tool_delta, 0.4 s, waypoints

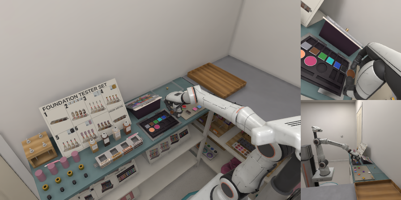R 139 877 886, 3 99 10, -55 -7 83, 13, tips 24 42 155, 25 90 156, 9 63 89, -14 59 81, -31 59 73. Base. Camera 930, 0 66 75, 100 0 0

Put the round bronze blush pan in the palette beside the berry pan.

R581489512496498493487t501507497i501493497m500501499r500501499l500501500 B500500500
